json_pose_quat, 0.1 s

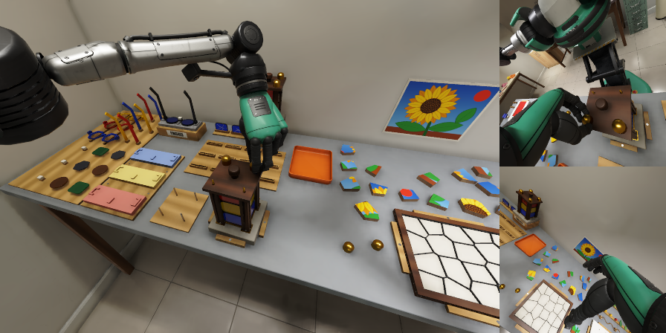R 409 -364 417, 1 0 -100, 100 -1 1, 96, tips 15 -12 123, 21 106 124, 4 106 125, -13 107 122, -28 104 102. L 473 53 178, 0 -1 -100, 89 46 0, 12, tips 18 -33 124, 24 -63 125, 5 -56 124, -10 -43 56, -22 -42 51. Base. Head 9 33. Camera 163 13 459, 72 13 -68, 15 -99 -3
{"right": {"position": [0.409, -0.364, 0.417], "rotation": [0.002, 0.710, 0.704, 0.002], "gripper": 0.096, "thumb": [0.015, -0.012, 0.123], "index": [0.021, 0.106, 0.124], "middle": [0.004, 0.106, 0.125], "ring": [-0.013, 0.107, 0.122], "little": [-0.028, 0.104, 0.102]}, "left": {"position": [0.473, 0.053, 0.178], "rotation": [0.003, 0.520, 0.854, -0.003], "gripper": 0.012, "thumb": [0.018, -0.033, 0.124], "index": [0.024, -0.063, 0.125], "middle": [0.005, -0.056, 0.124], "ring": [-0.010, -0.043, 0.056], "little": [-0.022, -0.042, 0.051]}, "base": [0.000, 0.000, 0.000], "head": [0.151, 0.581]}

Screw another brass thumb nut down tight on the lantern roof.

{"right": {"position": [0.408, -0.364, 0.418]}, "left": {"position": [0.471, 0.054, 0.178], "rotation": [0.002, 0.523, 0.852, -0.002], "gripper": 0.000, "thumb": [0.012, -0.051, 0.117], "index": [0.022, -0.050, 0.121], "middle": [0.006, -0.053, 0.122], "ring": [-0.011, -0.042, 0.056]}}
